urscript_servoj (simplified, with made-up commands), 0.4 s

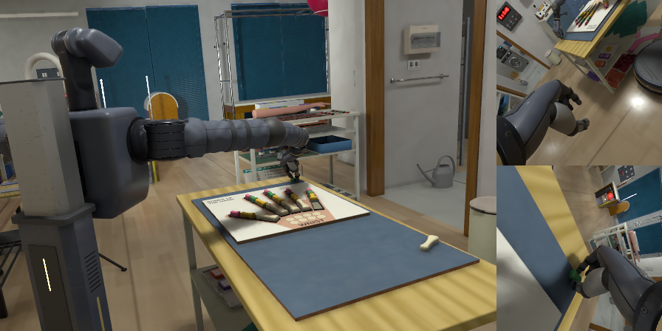R joints 84 44 -101 42 127 -42 -79, 732 -425 25, 30 -23 -93, 60 80 0, 6, tips 15 31 125, 15 60 126, 7 43 74, -10 40 66, -22 39 60. L joints 97 70 -92 76 126 -82 -70, 520 410 163, 0 0 -100, -24 97 0, 20, tips 15 -23 125, 15 -71 126, 7 -44 74, -10 -41 66, -21 -39 60. Torso joints 550. Base. Camera -843 -725 463, 93 29 -23, 28 -96 -8
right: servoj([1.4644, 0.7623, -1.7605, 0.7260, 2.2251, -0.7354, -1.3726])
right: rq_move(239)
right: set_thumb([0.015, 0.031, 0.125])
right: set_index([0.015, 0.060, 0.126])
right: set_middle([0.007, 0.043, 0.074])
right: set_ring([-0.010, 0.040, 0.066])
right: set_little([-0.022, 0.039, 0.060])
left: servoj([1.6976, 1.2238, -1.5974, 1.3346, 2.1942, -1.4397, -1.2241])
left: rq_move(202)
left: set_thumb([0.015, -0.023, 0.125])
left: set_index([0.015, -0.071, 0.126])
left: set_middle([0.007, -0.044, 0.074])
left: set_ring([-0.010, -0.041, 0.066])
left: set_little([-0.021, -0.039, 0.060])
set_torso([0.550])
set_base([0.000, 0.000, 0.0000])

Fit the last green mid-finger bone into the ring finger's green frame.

right: servoj([1.4881, 0.7768, -1.7652, 0.7527, 2.2087, -0.7461, -1.3515])
right: rq_move(255)
right: set_thumb([0.017, 0.042, 0.122])
right: set_index([0.017, 0.049, 0.122])
right: set_middle([0.007, 0.043, 0.071])
right: set_ring([-0.010, 0.040, 0.063])
right: set_little([-0.021, 0.040, 0.058])
left: servoj([1.6979, 1.2253, -1.5972, 1.3361, 2.1943, -1.4396, -1.2240])
left: rq_move(203)
left: set_thumb([0.015, -0.022, 0.125])
left: set_index([0.014, -0.072, 0.126])
left: set_middle([0.007, -0.043, 0.073])
left: set_ring([-0.010, -0.040, 0.065])
set_base([0.000, 0.000, -0.0006])
